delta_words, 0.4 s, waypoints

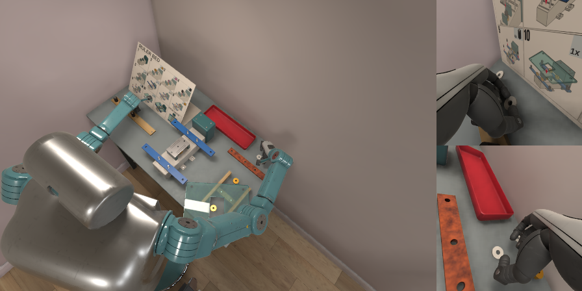R 292 1089 490, -10 99 0, 2 0 100, 20, tips 16 22 106, 17 72 108, 6 44 74. L -374 1123 775, 9 99 6, 63 0 -78, 9, tips 18 -29 107, 18 -63 108, 6 -44 69. Base. Camera 1120, 6 90 44, 100 -7 0

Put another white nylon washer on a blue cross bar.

R right 0 close 1t500500500i500500500m500500500 L right 34 up 32 near 25 cw 3 close 9t500496498i501506497m500500496 B500500500
